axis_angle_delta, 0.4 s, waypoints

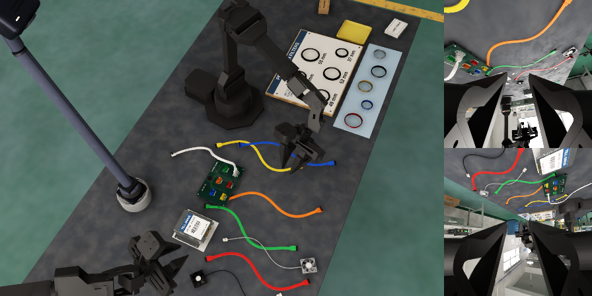R 309 -104 236, 23 79 -56, -96 27 -1, 29. L 384 274 147, -6 -63 -77, 94 -29 17, 29. Camera 643 -286 1234, -35 40 -85, 82 57 -7

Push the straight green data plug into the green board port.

right position: 0.0 0.0 0.0; rotation: -0.35 0.03 0.94 0.1
left position: 10.2 1.0 -4.8; rotation: -0.07 0.43 -0.90 16.7
